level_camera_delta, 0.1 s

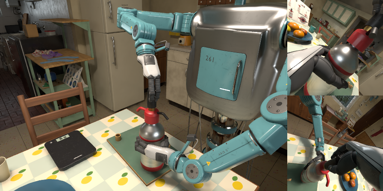R 25 274 584, 0 100 0, 10 0 -99, 22, tips 15 28 124, 24 64 125, 6 67 125. L 21 461 589, -13 17 98, 99 0 13, 88, tips 15 6 124, 21 -98 125, 4 -97 126. Base. Camera 594, -1 42 91, 100 2 0

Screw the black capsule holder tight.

R501500499501544499485t501520494i499493498m500489496 L500500500500500500485t501466501i500527502m500515499 B500500500
